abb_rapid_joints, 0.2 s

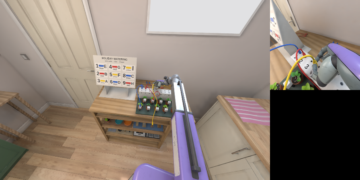R joints -5 90 253 49 -81 -15, 767 241 1059, -50 52 -69, 81 57 -15, 0, tips 18 38 103, 19 60 105, 7 32 69, -8 29 63, -17 31 55. Torso joints 700. Base. Head 18 43. Camera 36 198 1686, 70 23 -68, 31 -95 0
MoveAbsJ [-4.9,90.4,252.9,49.2,-81.3,-14.8], vmax, fine, tool0;
g_MoveTo 0.0;
Set_thumb [18.1,37.7,103.4];
Set_index [18.9,60.0,104.8];
Set_middle [6.8,32.2,69.2];
Set_ring [-7.8,28.6,63.1];
Set_little [-16.8,31.1,55.4];
Set_torso [700.2];
Set_base [0.0,0.0,0.0];
Set_head [18.3,42.6];

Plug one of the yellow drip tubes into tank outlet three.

MoveAbsJ [-6.3,90.1,254.9,49.2,-79.8,-14.4], vmax, fine, tool0;
Set_thumb [20.6,49.3,96.3];
Set_index [20.3,51.6,100.3];
Set_middle [6.8,32.2,69.1];
Set_ring [-7.8,29.1,62.4];
Set_little [-16.2,31.1,55.6];
Set_base [0.0,-0.1,0.0];
